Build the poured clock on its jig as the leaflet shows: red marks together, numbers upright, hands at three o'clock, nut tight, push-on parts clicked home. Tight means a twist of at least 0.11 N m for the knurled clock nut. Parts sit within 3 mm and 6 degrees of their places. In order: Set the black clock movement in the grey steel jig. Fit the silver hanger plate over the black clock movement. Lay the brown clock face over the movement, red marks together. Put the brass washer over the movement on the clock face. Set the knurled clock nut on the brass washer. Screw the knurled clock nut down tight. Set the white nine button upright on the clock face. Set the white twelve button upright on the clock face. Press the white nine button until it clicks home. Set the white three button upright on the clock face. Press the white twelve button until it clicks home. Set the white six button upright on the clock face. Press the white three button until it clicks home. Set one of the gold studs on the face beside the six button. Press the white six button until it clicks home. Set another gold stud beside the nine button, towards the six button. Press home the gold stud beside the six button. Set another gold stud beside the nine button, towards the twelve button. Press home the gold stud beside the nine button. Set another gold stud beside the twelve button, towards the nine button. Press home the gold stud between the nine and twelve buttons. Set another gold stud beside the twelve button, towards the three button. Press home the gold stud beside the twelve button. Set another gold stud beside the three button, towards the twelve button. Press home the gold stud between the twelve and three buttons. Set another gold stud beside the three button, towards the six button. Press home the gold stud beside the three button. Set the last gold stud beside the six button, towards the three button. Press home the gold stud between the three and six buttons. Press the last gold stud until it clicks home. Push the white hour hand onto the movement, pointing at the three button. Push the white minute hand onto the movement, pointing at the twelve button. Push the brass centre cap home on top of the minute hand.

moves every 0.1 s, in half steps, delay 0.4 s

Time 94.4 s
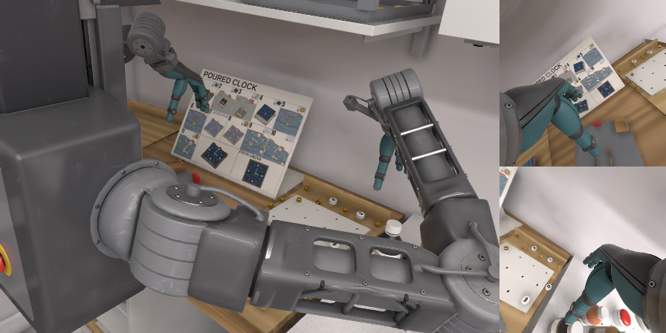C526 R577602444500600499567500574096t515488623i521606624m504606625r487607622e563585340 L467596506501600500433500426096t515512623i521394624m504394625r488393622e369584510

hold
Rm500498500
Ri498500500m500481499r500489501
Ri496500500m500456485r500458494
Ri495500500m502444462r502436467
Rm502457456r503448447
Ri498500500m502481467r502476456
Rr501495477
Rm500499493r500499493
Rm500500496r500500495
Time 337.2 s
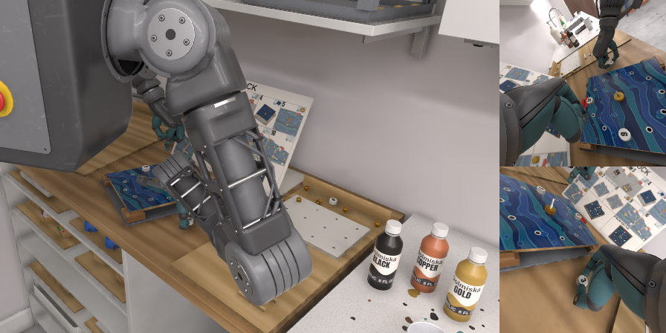C526 R471657474500600500533500594009t518528607i518560609m506544566r490541558e510602373 L449633534500600501414500552000t521456580i518455624m507456574r490460566e364560494

R499480502 L482494497500488500500
R494466505 L472496494499482502500
R488456513 L467498490499478502500e438490503
R477450528 L467502490500478500500
R463454542 L470502493500480500500
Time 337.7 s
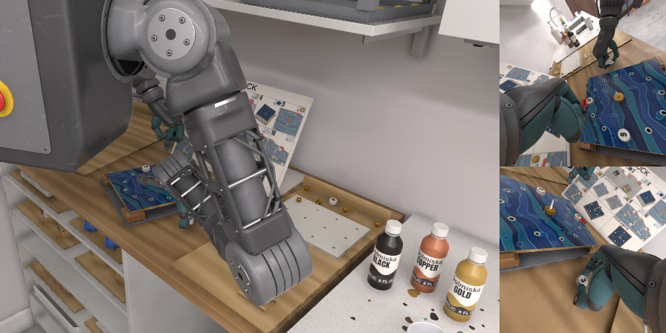C526 R471656474500600500533500594009t518528607i518560608m506544563r490542556e510602373 L448632534500600501413500550000t521456580i518455624m507456574r490460566e363560494

R452468554 L478504493500484500500
R450486557 L484504495500490500500
R453502552 L492504497500494500500
R463510542e469510544
R477516528e484504528
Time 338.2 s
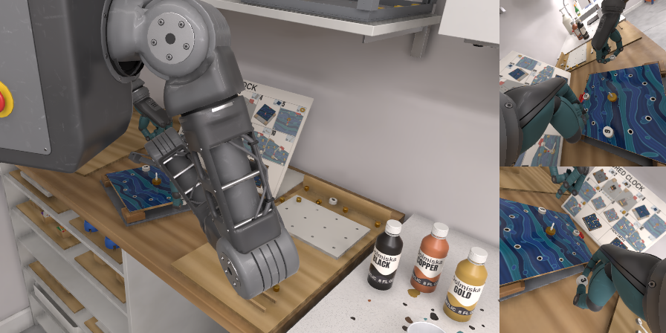C526 R465645481500600500533500594009t518528607i518560608m506545563r490543556e507604379 L440632532500600500406499533000t521456580i518455624m507456574r490460566e349558495

R486518515
L500500500
hold
R500500500
hold
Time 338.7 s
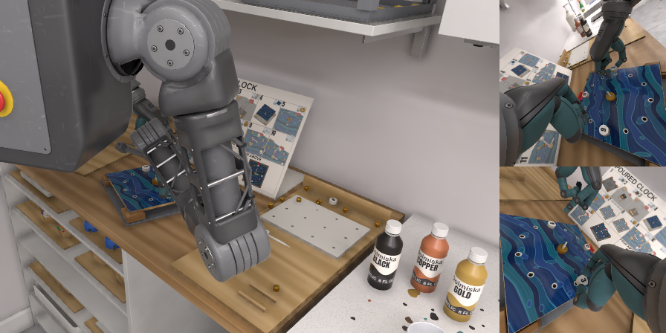C526 R456647492501600500533500594009t518528607i518560608m506545563r490543556e497608391 L439633531499600501405499530000t521456580i518455624m507456574r490460566e346558494

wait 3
R503504500500498500500
R503510500500496500500
R503512500500496500500
R500510500
R500506500
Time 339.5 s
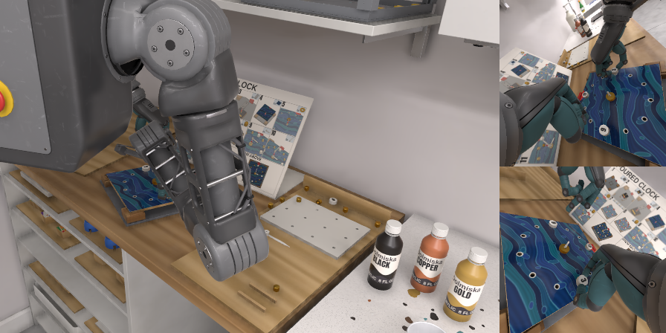C526 R455648492500600500533500594009t518528607i518560608m506545563r490543556e496609392 L439633531499600501405499530000t521456580i518455624m507456574r490460566e346558494

R500504500
hold
hold
hold
hold
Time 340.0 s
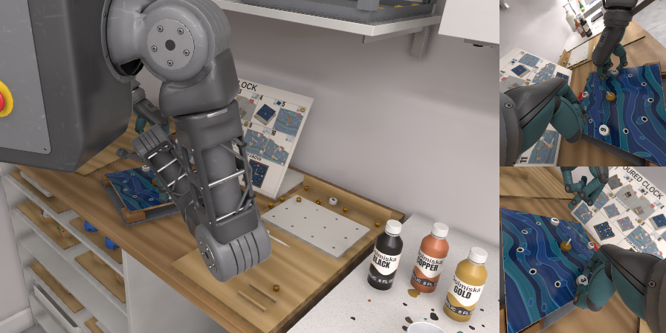C526 R456650492500600500531500595009t518528607i518560608m506545563r490543556e497608391 L439633531499600501405499530000t521456580i518455624m507456574r490460566e346558494

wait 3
R502502501t499501499i500497499
Rt499500500i500499500
Rt500498500i500502500
R500496500t500495501i500504500
R500486500t500492501i499511499m500499503r500499502
R503470500t499493500m500499506r500499505
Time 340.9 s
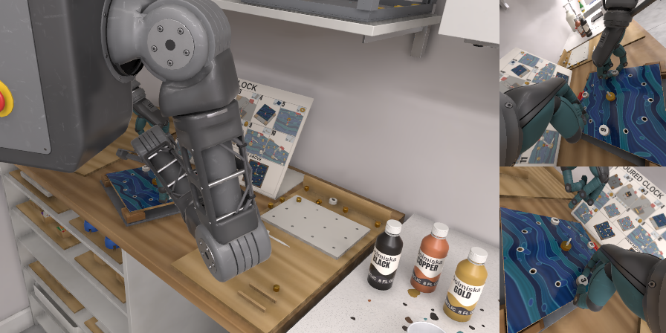C526 R456650492500600500531500595009t518528607i518560608m506545563r490543556e497608391 L439633531499600501405499530000t521456580i518455624m507456574r490460566e346558494

R507452500500496500500t499499499i499506499r500499506
R516438502498494499500t500502499m500500506r500499505
R532436504500490497500t500503499m500500506r500499505
R542442504500486497500r500499504
R545460504500484497500
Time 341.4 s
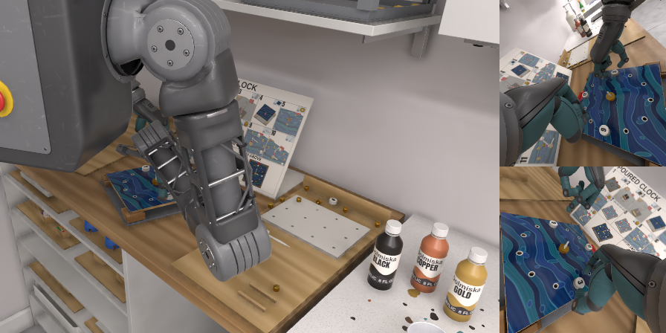C526 R456646492500600500531500595022t517520608i517571608m506543567r490542559e497608392 L439633531499600501405499530000t521456580i518455624m507456574r490460566e346558494

R538478503498486499500
R523492502m500500501r500500501
R509498502500496500500e516494502
hold
hold
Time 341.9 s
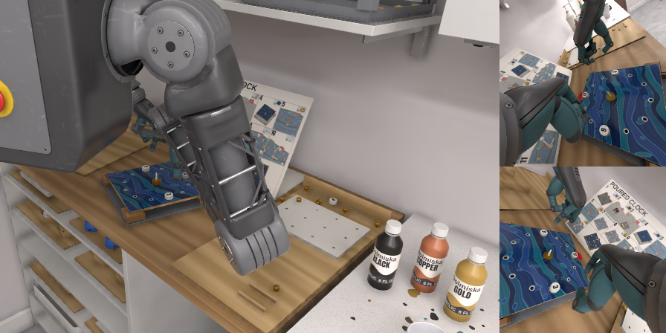C526 R465633493502600500521500598019t517523606i517571607m506543574r490540565e505606393 L439633531500600501405499530000t521456580i518455624m507456574r490460566e346558494

hold
Rt501498504i499503506
Rt501489513i498514515
Rt502476517i498527516
Rt498469512i500530509
Rt499476505i501519502
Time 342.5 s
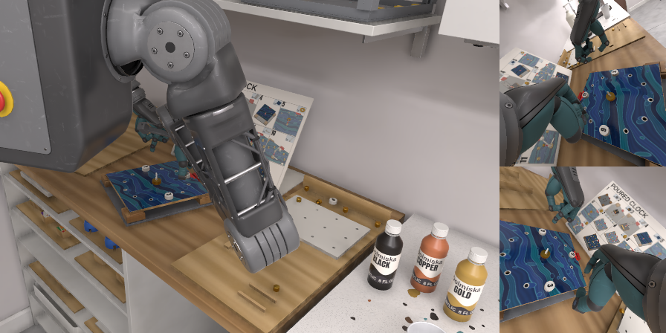C526 R467632493502600500518500598019t517523606i517571607m506543574r490540566e509605393 L439633531499600501405499530000t521456580i518455624m507456574r490460566e346558494

Rt498488500i501508499
Rt498495499
hold
hold
hold
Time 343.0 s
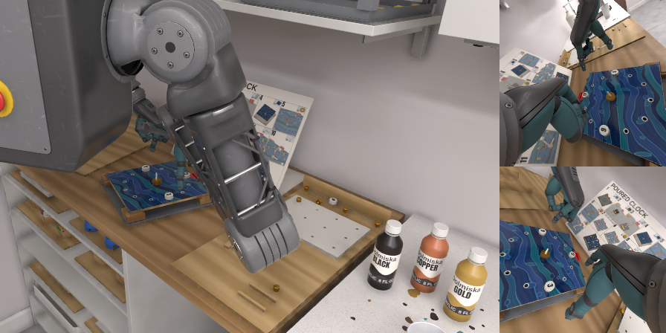C526 R467632493502600500518500598069t517490624i515605624m506543574r490540566e509605393 L439633531499600501405499530000t521456580i518455624m507456574r490460566e346558494

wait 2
R514498501500496500500t500515502i500483502 L505496486500500497500
R530496503500490497500t500516502i500482502 L511494468499498492500
R552496504500482497500t500515501i500484501 L521494448497496488500
R568498506500476497500t500509500i500488500 L525498434495496484500
R590500507499470494500t500509499i500488500 L532502417493496480500
R604502508499464494500t500511500i500488500 L536506405492494477500e467524480
R613502509501460496500t500511500i500489500 L538514399494492475500e471528478
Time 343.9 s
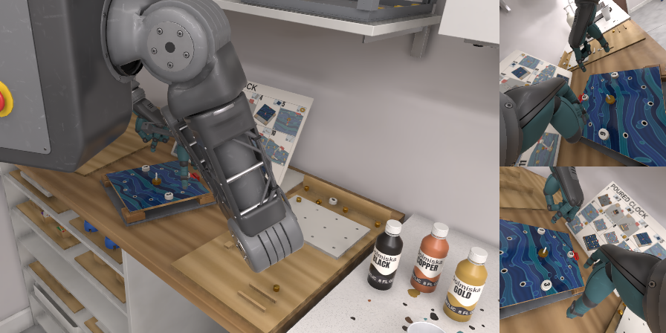C526 R470632493503600500515500599054t515499625i515592625m506543574r490540566e511604393 L440632528502600500404502529000t521456580i518455624m507456574r490460566e344558494

R614502511502460494500t500510500i500495500 L536524405494492475500e479536474
R613504509502460494500t500509500i500496500 L530536420496494479500
R613506509502460494500t500501499i500495499m500500499 L523542440496496485500
R614506511502460494500t500502500i499498500m499500500 L515542464497498490500
R611508508501460496500t500502499i500497499 L506536482
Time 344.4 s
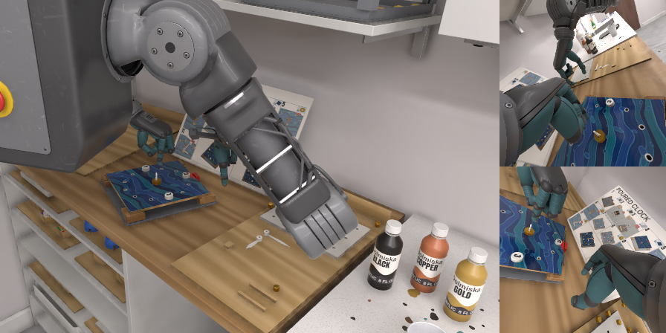C526 R493632495507600501487500599030t515514625i515574625m506543574r490540566e531591389 L449633507520598496405520524000t521456580i518455624m507456574r490460566e336564490

R610508510502460497500t501508499i501494499m500500498r500500497 L501520496
R607510510504462495500t500501500i500499500m501500500r500499500
R604514508504462495500t500504500i500496500m500500499r500500499
R598516506504464495500t499498501i499505501m500500502r500500502
R591516508505466496500
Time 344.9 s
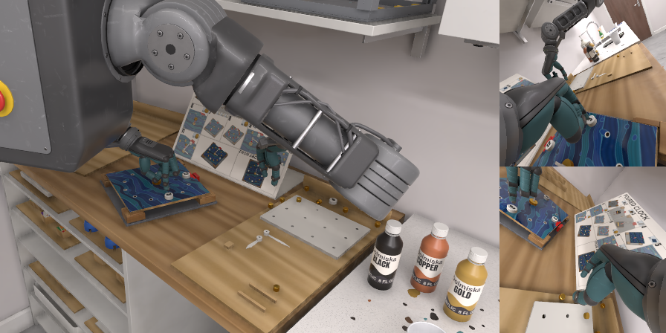C526 R522634497512599505453501588020t515521624i515569625m506543574r490540566e548572388 L454643493532595493407532520000t521456580i518455624m507456574r490460566e335574484

R584516508504468498500t500498500r500500501
R575518506502472497500t500499500
R566520505502476497500
R552524504502480497500
R538524503502486497500
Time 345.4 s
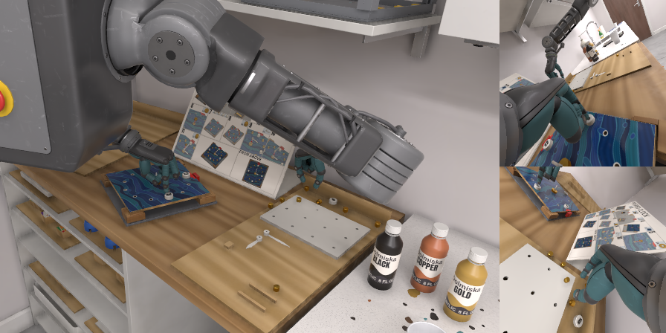C526 R549637500512598513428500569017t515524624i515569625m506543574r490540566e549570393 L454643493532595493408532520000t521456580i518455624m507456574r490460566e336574483

R526522502500492497500
R514520501500496497500
R506514502500498500500
hold
hold
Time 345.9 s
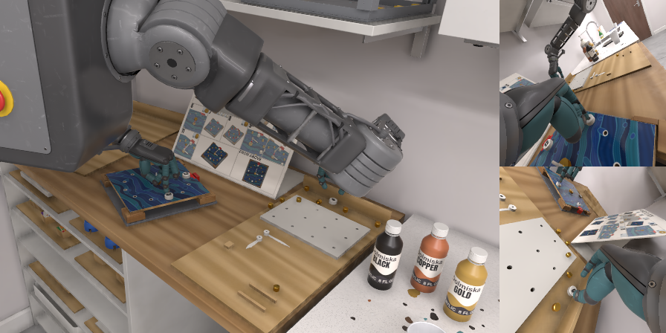C526 R564642501510598517415500553019t515523624i515570625m506543575r490540566e546573405 L454643493532595493408532520000t521456580i518455624m507456574r490460566e336574483

hold
hold
hold
hold
R499508502 L500504500
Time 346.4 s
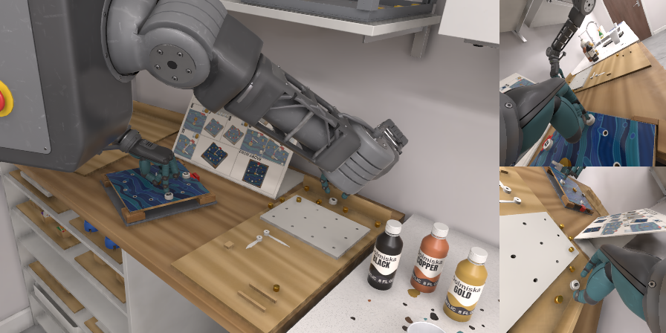C526 R566645501510598518414500552019t515523624i515570625m506543575r490540566e544574408 L454643493532595493408532520000t521456580i518455624m507456574r490460566e336574483

R496516505500498500500 L499508502
R496524509
R498526509
R500522507
R500516503
R500508503
hold
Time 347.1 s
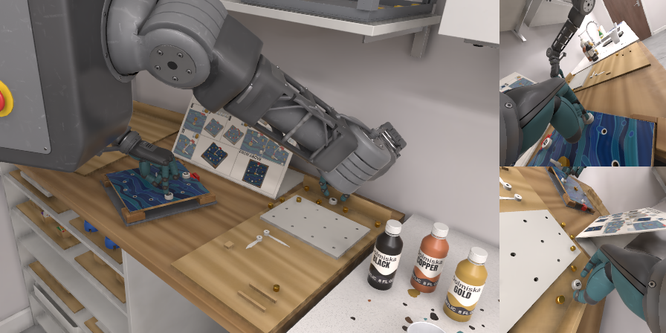C526 R566648502510598518414500551019t515523624i515570625m506543575r490540566e543575410 L454644493531595493407532520000t521456580i518455624m507456574r490460566e336575483

R500500500
hold
hold
hold
hold
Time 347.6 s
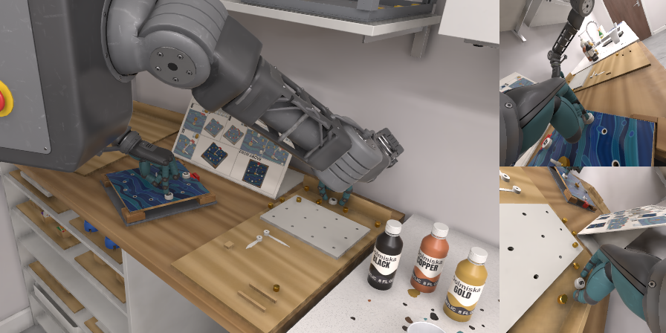C526 R566652503510598518414500551019t515523624i515570625m506543575r490540566e542576413 L454644493532595493408532520000t521456580i518455624m507456574r490460566e336575483

R500502500t500506500i500495500
R500504500500498500500
Ri500494500
Rt500505500i500494500
Rt500504500i500494500
Rt500504500i500494500
Rt501503499i501495499m500500499
Rt501507498i502492497m500500497r500500497
Rt501510497i502490496
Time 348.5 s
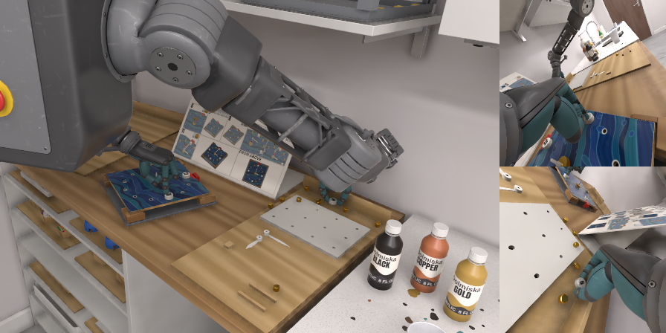C526 R566652503510598518413500550010t515529624i515564626m506543575r490540566e541576413 L454644493532595493408532520000t521456580i518455624m507456574r490460566e336575483

Rm500500497r500500497
Rt501512497i501489497m500500497r500500497
Rm500500497r500500497
Rm500500497 L500502500
R500492500m500500497r500501497 L498506499
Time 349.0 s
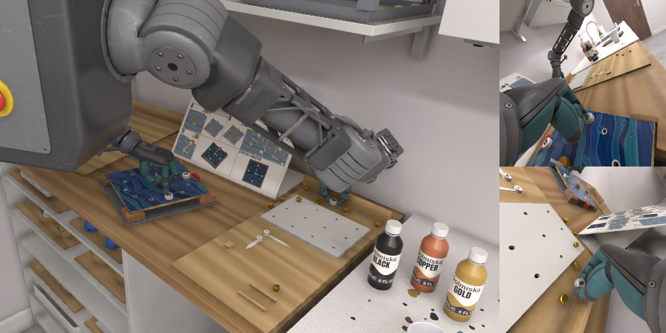C526 R566652503510598518413500550008t515530625i516562625m506543572r490540564e541576413 L454644493532595493408532520000t521456580i518455624m507456574r490460566e336575483

R497484500 L497514498
R491478498500502500500m500500497r500501497 L494522495
R481480496500504500500 L489532494500500500500
R469482492500508500500m500500497r500501498 L486540492
R456482489500510500500 L483546492
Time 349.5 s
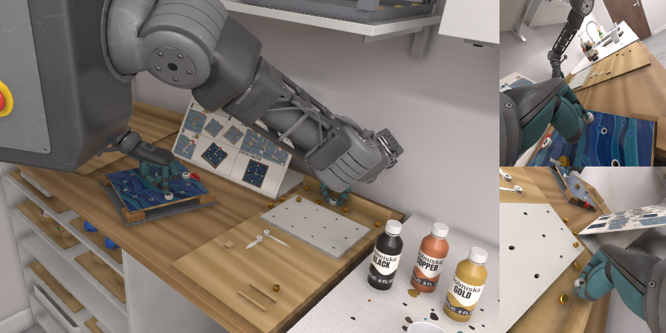C526 R566652503510598518413500550008t515530625i515562626m507544568r490540560e541576413 L454645493532595493408532520000t521456580i518455624m507456574r490460566e336575483

R445482486500512500500 L483546492i500498501
R435484486500514500500m500501498r500501499 L485544494
R426488485500516500500 L489536494i500498501
R420488483500518500500 L499524494i500499500e510498507
R412488481500520500500e514482458 L505512496e513492512
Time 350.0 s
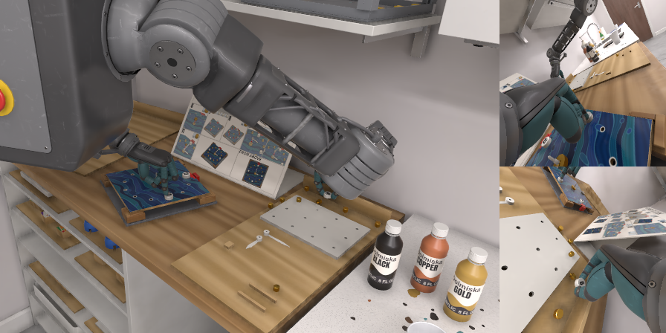C526 R560646502511598517416500554008t515530625i515562626m507544564r490542557e544576404 L453645493534594493408535520000t521456580i517454624m507456574r490460566e335577481

R404488485500522503500e512482467 L511500498e513490512
R396490485500524503500e505490474 L508492499i499497501e507488510
R391492486499526502500e496506479 L503482500i499497501
R390492487500526500500e484524485 L494468508500500503500
R392494491502526501500 L486460522501502506500i500501500
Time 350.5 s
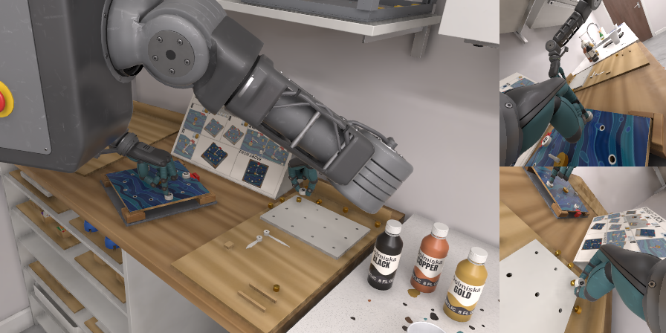C526 R541643499515598515425501566008t515530625i515562626m507545562r490543556e547573392 L453645493533594493408534520000t521456580i517452624m507456574r490460566e335576482

R392496491502526501500 L473458542503504510500
R390498493499528502500 L459462562504504515500
R388498493499530502500 L447468578504504521500
R387498498500530500500 L440476587506506522500e497456520
R390500497501528498500 L440484590506506522500
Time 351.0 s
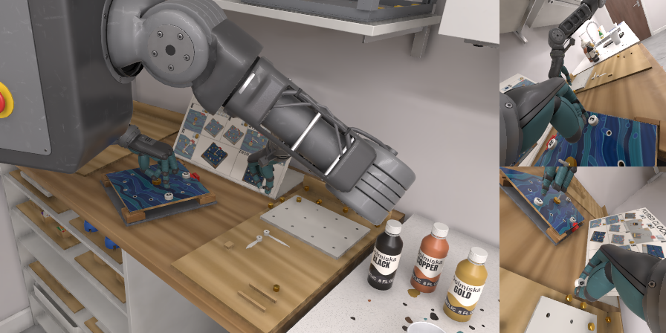C526 R513641496517598512441500581008t515530625i515562626m507545562r490543556e545576387 L453640495530595493407531521000t521456580i517452625m507456574r490460566e334571485

R390500500501528498500 L443490587506506522500
R392500501500528500500 L451496576504506521500
R393500503500530500500 L458498563505506516500
R394502505498530499500 L467502548503504512500
R391504506498530499500 L478504533503502510500
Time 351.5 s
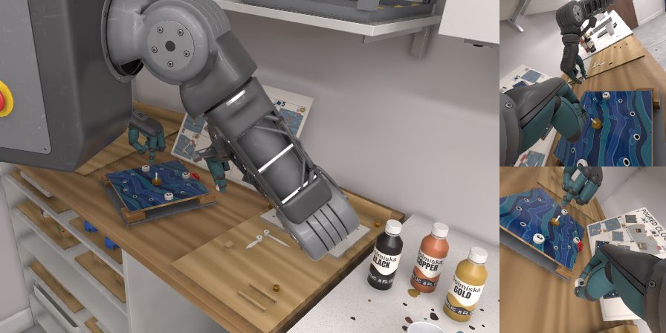C526 R485640494519598508463500593008t515530625i515562626m507545562r490543556e527594388 L439632514514599497404514526000t521456580i517453624m507456574r490460566e333561490

R390504510500530500500e402524541 L490502517
R390506510501530498500e429510562
R395508514501530498500e437502570
R402508514500528500500e424500558
R416510512500524500500
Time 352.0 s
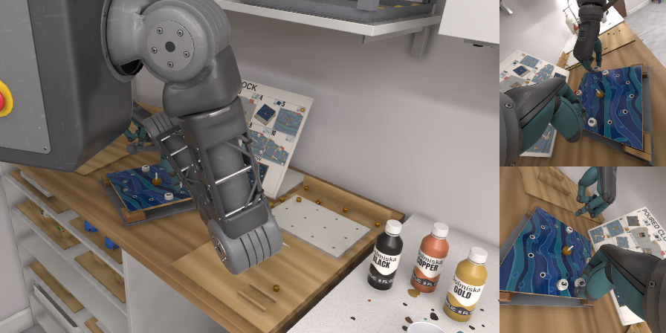C526 R457640495520598502489500599008t515530625i515562626m507545562r490543556e499608395 L429632530500600500405500530000t521456580i517453624m507456574r490460566e336558492

R433510510500518500500
R454512508500514500500e456492522
R472512507e480494520
R488508503500504500500e496496512
hold
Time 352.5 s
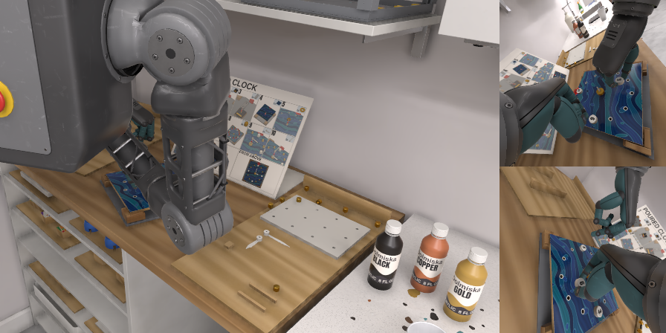C526 R431642498521598497514500599008t515530625i515562626m507545562r490543556e479609409 L428632530500600500405499530000t521456580i517453624m507456574r490460566e336558492

hold
hold
hold
hold
hold
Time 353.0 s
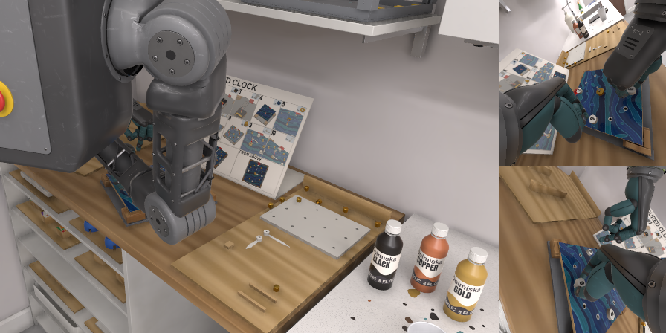C526 R424644500520598496521500598008t515530625i515562626m507545562r490543556e473608413 L428632530500600500405500530000t521456580i517453624m507456574r490460566e336558492

R501504498500502500500e506500505
R504506498e511498508
R504506498500502500500e514498511
R503504500500502500500e512498511
R502506501e507498508
R500506500e503498502 L500500500
R500506500
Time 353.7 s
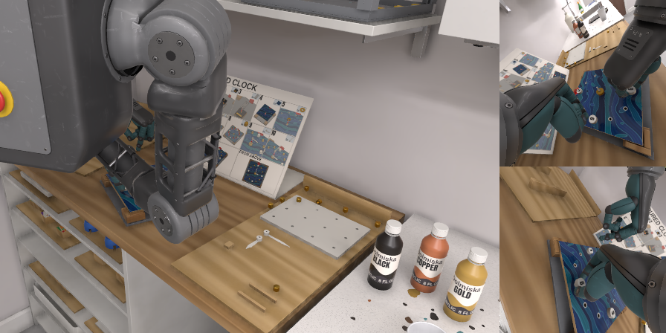C526 R425645499520598496522500598008t515530625i515562626m507545562r490543556e475608414 L428632530500600500405500530000t521456580i517453624m507456574r490460566e336558492

hold
R500502500
hold
hold
hold
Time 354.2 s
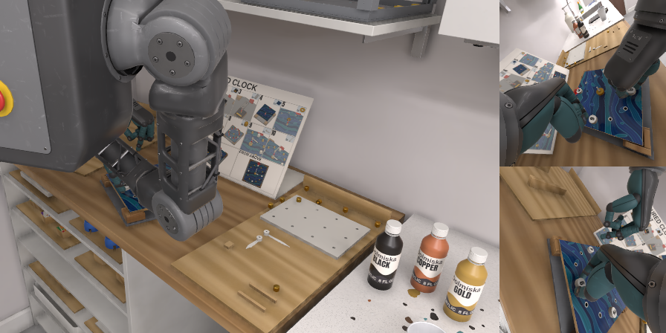C526 R425646500520598495523500597008t515530625i515562626m507545562r490543556e476607416 L428632530500600500405500530000t521456580i517453624m507456574r490460566e336558492

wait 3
R500496500
R500492500
R500492500
hold
hold
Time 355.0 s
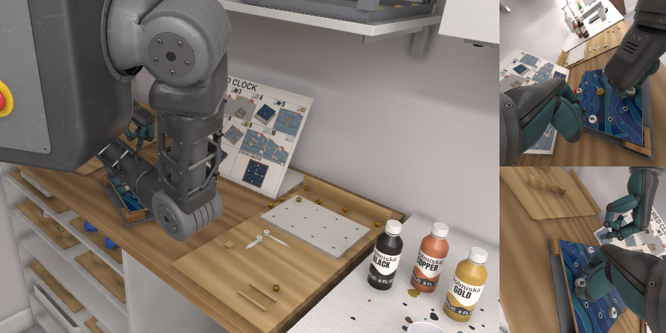C526 R425646500520598495523500597008t515530624i515562626m507545562r490543556e476607416 L428632530500600500405500530000t521456580i517453624m507456574r490460566e336558492

R500500500
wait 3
R499500502498500496500
R497502500496500492500
R496502502496500492500e495496516
R497502500496500495500
R500502500e510494517
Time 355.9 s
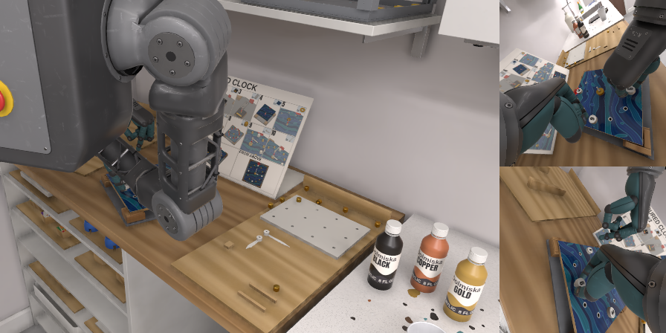C526 R425645500520598495523500597008t515530625i515562626m507545562r490543556e476607416 L428632530500600500405500530000t521456580i517453624m507456574r490460566e336558492

R498506499e514494515
hold
R502504501
hold
hold
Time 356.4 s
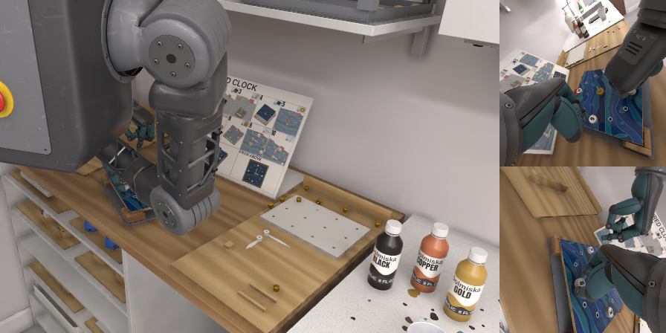C526 R424645499525596492523502597008t515530625i515562626m507545562r490543556e475606419 L428632530500600500405500530000t521456580i517453624m507456574r490460566e336558492

hold
hold
hold
hold
hold
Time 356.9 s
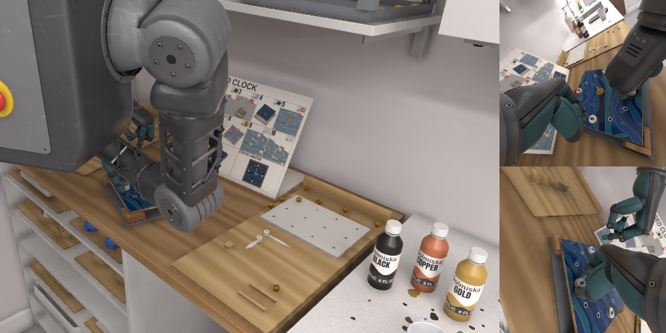C526 R424646500525596492523502597008t515530625i515562626m507545562r490543556e477606420 L428632530500600500405500530000t521456580i517453624m507456574r490460566e336558492

R501492498
R502482497
R513476490
R524478478
R540484463
R554488451
R569496442
R574502435498500499500e578504443
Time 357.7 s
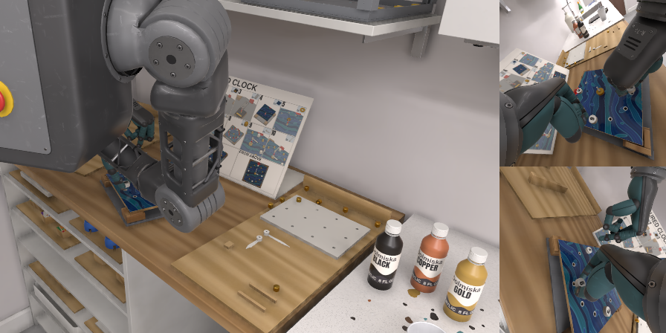C526 R425643499525597493523502597008t515530625i515562626m507545562r490543556e478606420 L428632530500600500405500530000t521456580i517453624m507456574r490460566e336558492

R576510432
R575514433
R570522437
R561526446
R550530457
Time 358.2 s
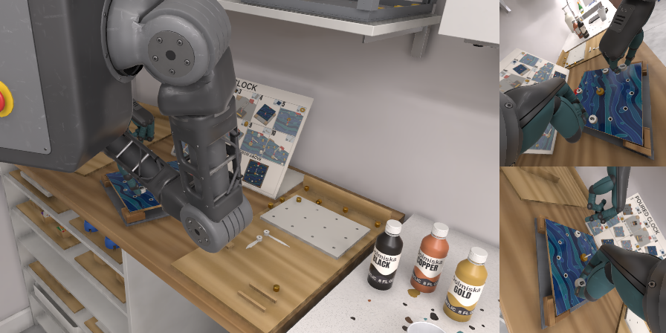C526 R440641486525597492523502597008t515530625i515562626m507545562r490543556e492608408 L428632530500600500405500530000t521456580i517453624m507456574r490460566e336558492

R537530468
R523530480
R513524490e515494494
R505516496498500499500e507496500
hold
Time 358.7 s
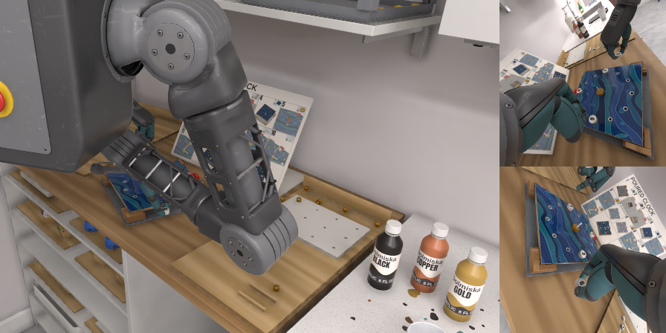C526 R456646471525596492523502597008t515530625i515562626m507545562r490543556e509605392 L428632530500600500405500530000t521456580i517453624m507456574r490460566e336558492

hold
hold
hold
hold
hold
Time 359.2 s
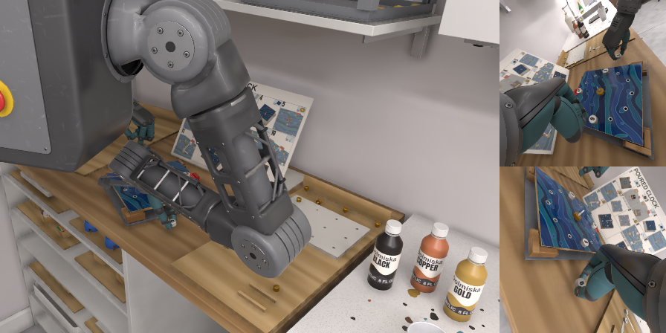C526 R459651468526596491523503597008t515530625i515562626m507545562r490543556e512603389 L428632530500600500405500530000t521456580i517453624m507456574r490460566e336558492

R500504500
R500510500
R500512500
R500510500
R500508500
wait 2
